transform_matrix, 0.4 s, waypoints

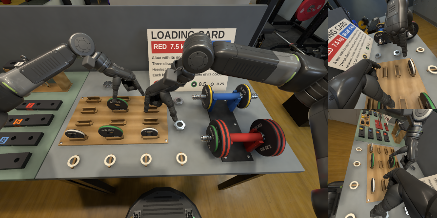R 379 5 962, -31 -2 -95, 48 86 -18, 69, tips 15 -12 123, 15 101 125, 7 43 74, -10 40 66, -22 39 60. L 488 125 931, -29 -5 -95, -33 94 6, 71, tips 15 12 123, 15 -105 124, 7 -44 74, -10 -40 66, -21 -39 60. Base. Head -2 47. Camera 115 -2 1323, 61 -2 -79, -3 -100 0
right matrix: -0.819 0.485 -0.307 0.379 0.515 0.857 -0.021 0.005 0.253 -0.175 -0.952 0.962; gripper: 0.069; thumb: 0.015 -0.012 0.123; index: 0.015 0.101 0.125; middle: 0.007 0.043 0.074; ring: -0.010 0.040 0.066; little: -0.022 0.039 0.060
left matrix: -0.896 -0.331 -0.295 0.488 -0.333 0.942 -0.048 0.125 0.293 0.055 -0.954 0.931; gripper: 0.071; thumb: 0.015 0.012 0.123; index: 0.015 -0.105 0.124; middle: 0.007 -0.044 0.074; ring: -0.010 -0.040 0.066; little: -0.021 -0.039 0.060
base: 0.000 0.000 0.000
head: -0.032 0.819

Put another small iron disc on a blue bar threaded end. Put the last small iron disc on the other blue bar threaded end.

right matrix: -0.954 0.141 -0.266 0.388 0.177 0.977 -0.119 0.159 0.243 -0.161 -0.957 0.932; gripper: 0.070; index: 0.015 0.105 0.124; middle: 0.007 0.043 0.073; little: -0.021 0.039 0.060
left matrix: -0.967 -0.009 -0.255 0.526 -0.008 1.000 -0.006 0.201 0.255 -0.004 -0.967 0.913; thumb: 0.016 0.012 0.123; little: -0.021 -0.039 0.059
